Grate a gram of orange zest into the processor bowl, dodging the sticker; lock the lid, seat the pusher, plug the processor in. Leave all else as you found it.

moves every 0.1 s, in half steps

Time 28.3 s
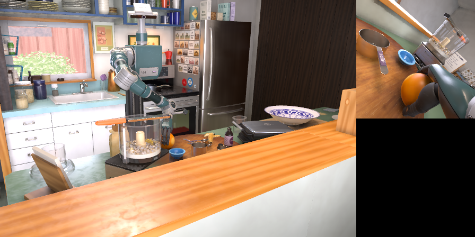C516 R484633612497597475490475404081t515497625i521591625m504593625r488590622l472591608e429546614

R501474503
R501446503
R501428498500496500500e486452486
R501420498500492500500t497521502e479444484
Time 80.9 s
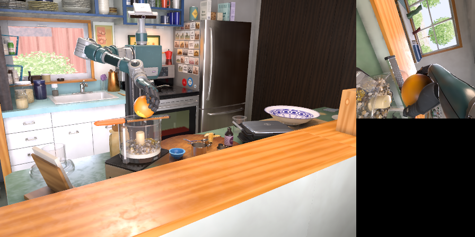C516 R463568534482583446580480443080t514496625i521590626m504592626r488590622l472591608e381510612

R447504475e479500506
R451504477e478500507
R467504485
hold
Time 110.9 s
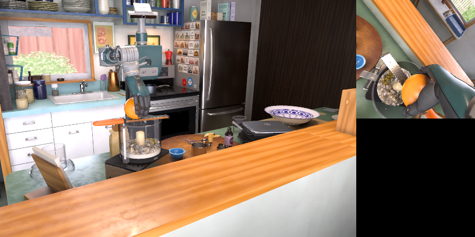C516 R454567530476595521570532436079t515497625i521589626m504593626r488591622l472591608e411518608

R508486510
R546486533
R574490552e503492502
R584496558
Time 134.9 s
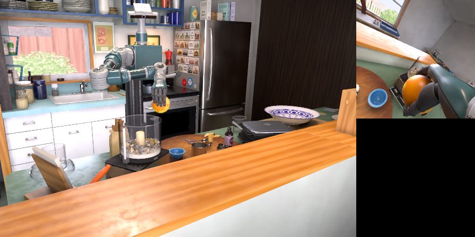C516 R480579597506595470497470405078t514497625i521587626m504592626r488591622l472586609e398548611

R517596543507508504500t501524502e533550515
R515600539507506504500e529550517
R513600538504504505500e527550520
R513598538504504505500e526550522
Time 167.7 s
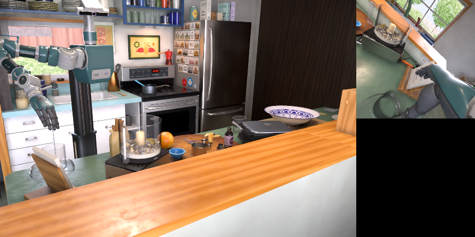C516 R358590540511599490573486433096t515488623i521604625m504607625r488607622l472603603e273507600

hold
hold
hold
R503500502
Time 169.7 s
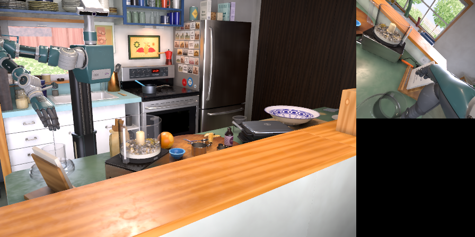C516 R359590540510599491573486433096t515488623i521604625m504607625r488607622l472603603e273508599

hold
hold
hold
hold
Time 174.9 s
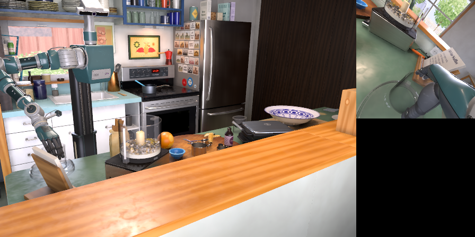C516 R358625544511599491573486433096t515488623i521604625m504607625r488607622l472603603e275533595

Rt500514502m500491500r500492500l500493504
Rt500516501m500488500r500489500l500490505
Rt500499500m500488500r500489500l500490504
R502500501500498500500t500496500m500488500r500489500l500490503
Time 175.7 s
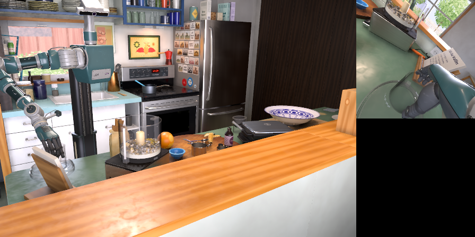C516 R358625544511599491574486434087t515493624i521604625m504586626r488585622l472581609e275533595

Rt500527502i499489503m500496499
Rt500533501i500485504m500491499r500501500
Ri500486503r500497500
Rt501531499i500485503m500490498l500499500
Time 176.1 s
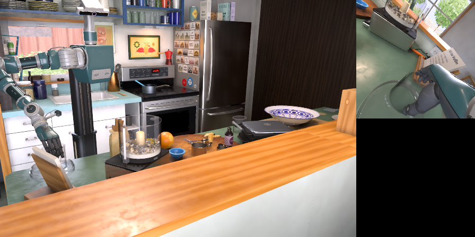C516 R358625544510599491574486434081t515498625i521602626m504586625r488590622l472593608e275532595

Ri499485503r500497500
Rm501491499r500499500
R501490503i499487503r500502500
R499464502
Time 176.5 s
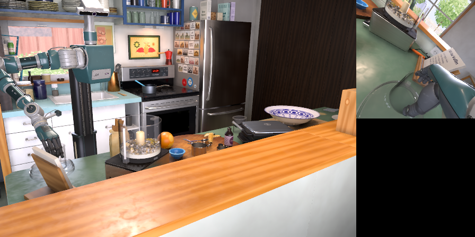C516 R358624544510599491574486434080t515497625i521600626m504585625r488588622l473588609e275532595

R503438502
R508426503500502500500i499489502r500498500e492456509
R513420502499504502500e496458509
R520412499499506502500
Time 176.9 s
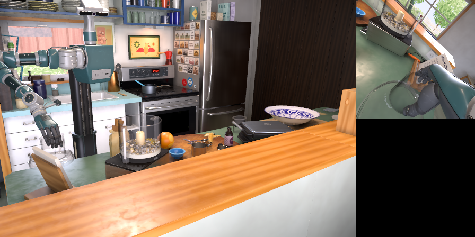C516 R358611543511599491573486433080t515498625i521600626m504585625r488588622l473588609e273523597

R529408496500506500500m500492499r500502500
R538404494500508500500
R539400495500510500500
R541398496500510500500t501533500i499489502r500497500e504498493
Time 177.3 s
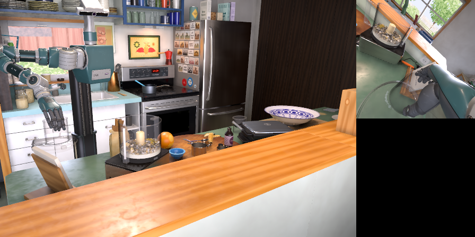C516 R366588542510599490568486428080t515497625i521600626m504585625r488589622l473588609e273516597

R539400495499510502500
R540400493499512502500
R543402493500512500500r500503500
R549404492500512500500
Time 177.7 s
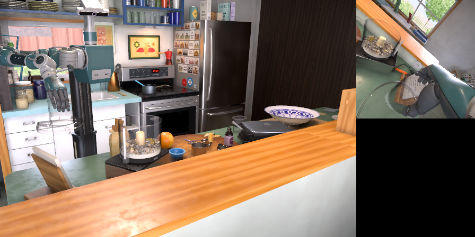C516 R375566540509599489561486422080t515497625i521600626m504585625r488587622l473589609e277517591

R557410490500514500500
R571418487499516502500t502533500r500497500
R582432485499518502500
R593448483499520502500
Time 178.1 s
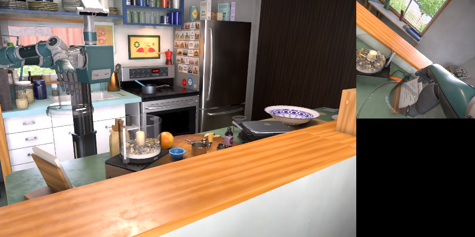C516 R389549537508599488551486415080t515497625i521600626m504585625r488587622l473589609e292522574

R600464483500522500500i499490502r500503500
R603478482500524500500e628514427
R603488482499524502500
R605492483497522501500r500497500
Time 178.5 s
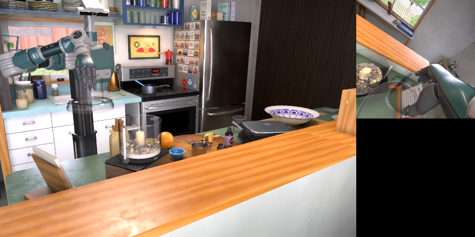C516 R412544532505599488536487408080t515497625i521600626m504585625r488590622l473589609e321525557

R605496483497522501500
R604496480497522501500
R604496480500522500500r500503500e621496494
R603494482500524500500e618488504
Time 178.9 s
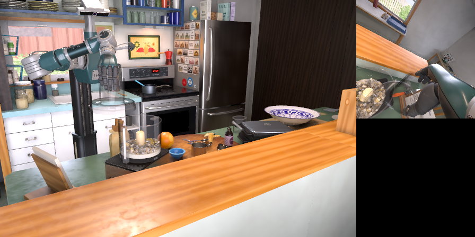C516 R432544528503599487522487403080t515497625i521600626m504585626r488586622l473589609e350526553

R603496482498524499500e620484515
R601498481498522499500r500497500
R582508485498518499500
R548528493498510499500
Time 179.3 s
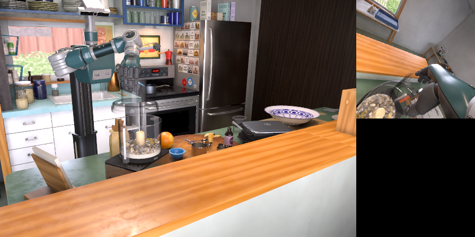C516 R457544523500599487503487401080t515497625i521600626m504585626r488587622l473589609e375523558

R518534498498504499500r500503500
R501520498
hold
Ri499491502r500497500
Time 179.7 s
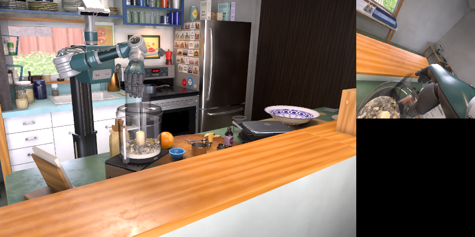C516 R459549522500599486501486401080t515497625i521600626m504585626r488590622l473589609e377525559

hold
hold
Rr500503500
R497496505
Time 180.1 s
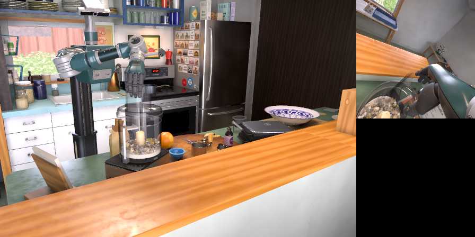C516 R459549522500599486501486401080t515498625i520600626m504585626r488587622l473590609e377525559

hold
Rt501533500m501492499r500497500
hold
hold
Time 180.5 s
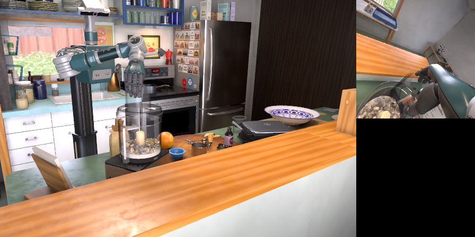C516 R459549523501599486501486401080t515498625i520600626m504586626r488587622l473590609e377525559

Rr500503499
hold
hold
Rr500499500
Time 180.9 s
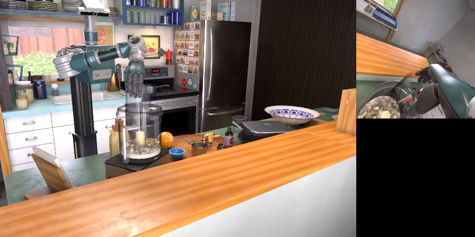C516 R459549523500599486502486401080t515498625i520601626m504586626r488590621l473590609e377525559

hold
hold
Rt500532499r500501500
hold
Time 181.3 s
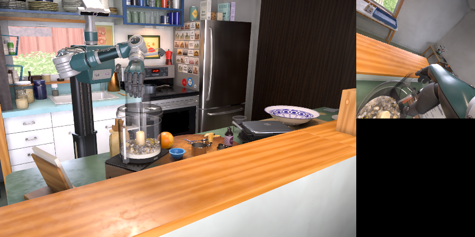C516 R459549523500599486502486401080t515498625i520601626m504586626r488588621l473590609e377525559

hold
hold
Ri499491502r500499500
hold
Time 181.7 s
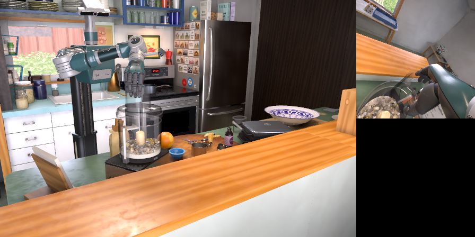C516 R459549523500599486502486401080t515498625i520600626m504586626r488589621l473590609e377525559

hold
hold
hold
Rr500501500
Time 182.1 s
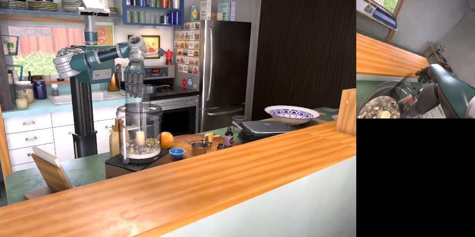C516 R459549523500599486502486401080t515498625i520601626m504586626r488589621l473590609e377525559

hold
hold
hold
Ri499492502r500499500
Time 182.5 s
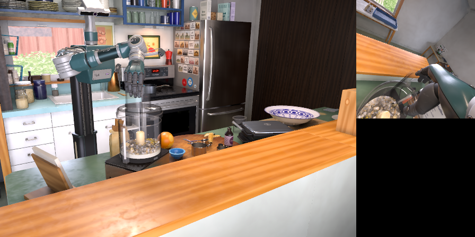C516 R459549523500599486502486401080t515498625i520601626m504586626r488589621l473590609e377525559

hold
hold
hold
Rm500490499r500501500
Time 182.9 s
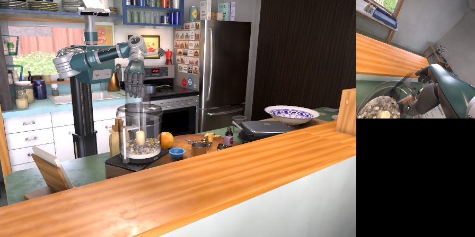C516 R459549523500599486502486401080t515499625i520601626m504587626r488589621l473590609e377525559

hold
hold
hold
Ri500491502m501490499r500499500
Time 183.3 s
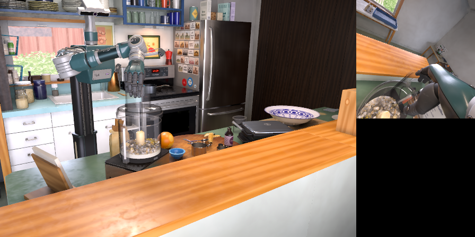C516 R459549523500599486502486401080t515499625i520601626m504587626r488589621l473590609e377525559

hold
hold
hold
Rm500488498r500501500
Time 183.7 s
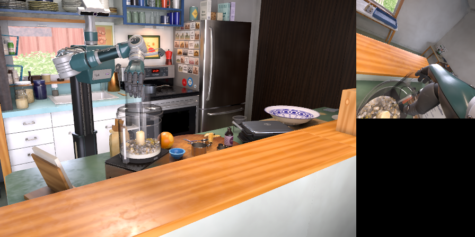C516 R459549523500599486502486401078t515500625i520599626m504587626r488589621l473591609e377525559

hold
hold
hold
Rr500499500
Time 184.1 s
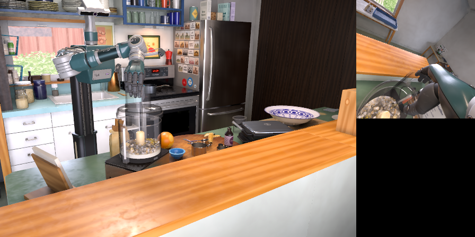C516 R459549523500599486502486401078t515500625i520599626m504587626r488589621l473591609e377525559

hold
hold
hold
Ri499494501r500501500
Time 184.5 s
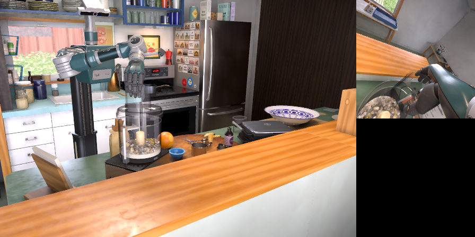C516 R459549523500599486502486401078t515500625i520599626m504587626r488589621l473591609e377525559

hold
hold
hold
Rt500529499r500499500
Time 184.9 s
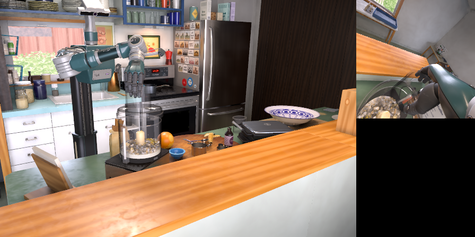C516 R459549523500599486502486401077t515501625i520598626m504588626r488589621l473591609e377525559

hold
hold
hold
Ri501495502m501486499r500501500
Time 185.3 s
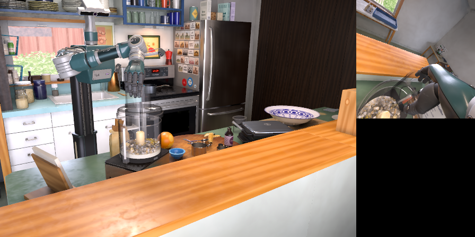C516 R459549523500599486502486401077t515501625i520598626m504588626r488589621l473591609e377525559

hold
hold
Rm500488499r500499500
hold
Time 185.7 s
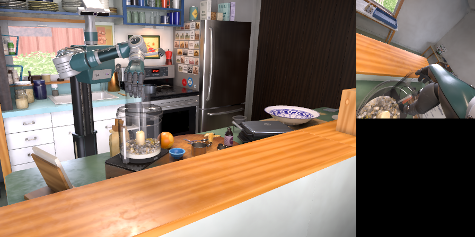C516 R459549523500599486502486401079t515501625i521602625m505588626r488589621l473591609e377525559

hold
Rr500501500
hold
hold
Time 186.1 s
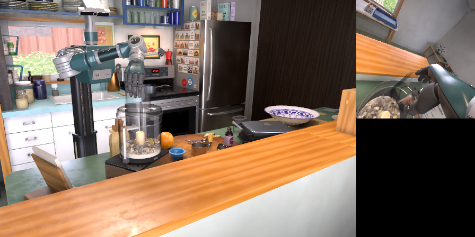C516 R459549523500599486502486401079t515501625i521602625m504588626r488589621l473591609e377525559

hold
Ri499491502r500499500
hold
hold
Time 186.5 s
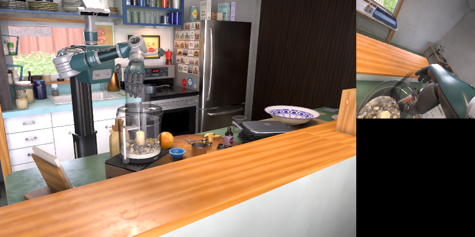C516 R459549523500599486502486401078t515501625i521600626m504588626r488589621l473591609e377525559

hold
hold
hold
hold
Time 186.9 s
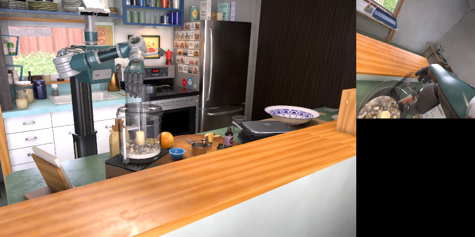C516 R459549523500599486502486401078t515501625i521599626m504588626r488589621l473591609e377525559

hold
hold
hold
hold
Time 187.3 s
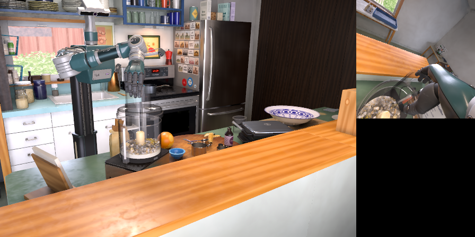C516 R459549523500599486502486401078t515501625i521599626m504588626r488589621l473591609e377525559

hold
hold
hold
hold
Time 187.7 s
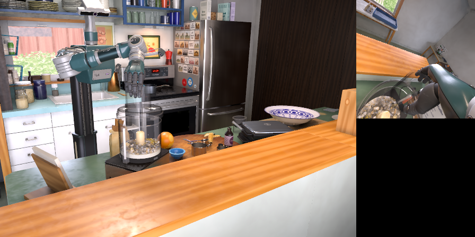C516 R459549523500599486502486401078t515501625i521599626m504588626r488589621l473591609e377525559

hold
hold
hold
hold
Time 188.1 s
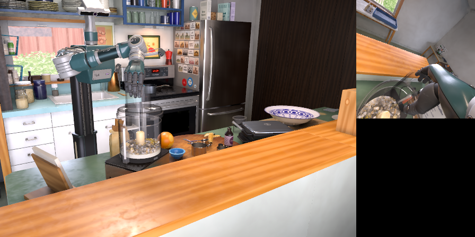C516 R459549523500599486502486401078t515501625i521599626m504588626r488589621l473591609e377525559

hold
hold
hold
hold
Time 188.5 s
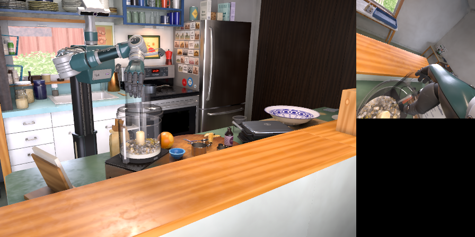C516 R459549523500599486502486401078t515501625i521599626m504588626r488589621l473591609e377525559

hold
hold
hold
hold
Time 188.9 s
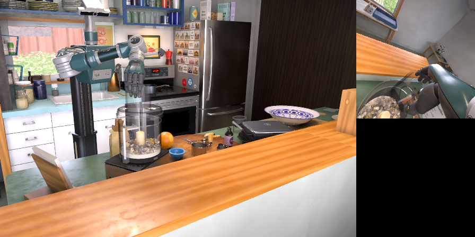C516 R459549523500599486502486401078t515501625i521599626m504588626r488589621l473591609e377525559

hold
hold
hold
hold
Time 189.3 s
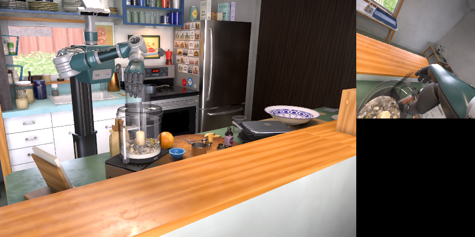C516 R459549523500599486502486401078t515501625i521599626m504588626r488589621l473591609e377525559

hold
hold
hold
hold
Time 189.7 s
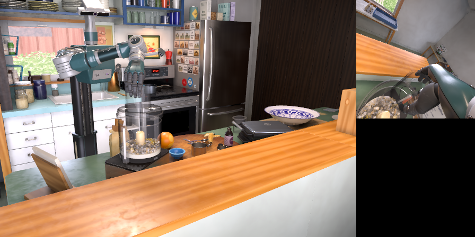C516 R459549523500599486502486401078t515501625i521599626m504588626r488589621l473591609e377525559

hold
hold
hold
hold
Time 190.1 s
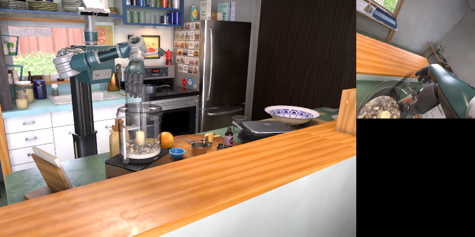C516 R459549523500599486502486401078t515501625i521599626m504588626r488589621l473591609e377525559

hold
hold
hold
hold
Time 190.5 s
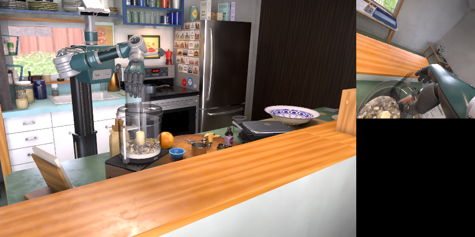C516 R459549523500599486502486401078t515501625i521599626m504588626r488589621l473591609e377525559

hold
hold
hold
hold
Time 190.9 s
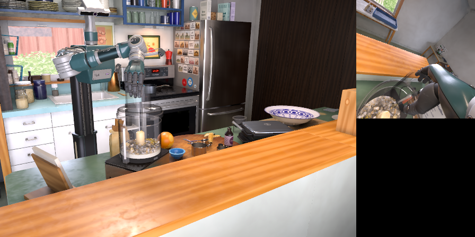C516 R459549523500599486502486401078t515501625i521599626m504588626r488589621l473591609e377525559

hold
hold
hold
hold
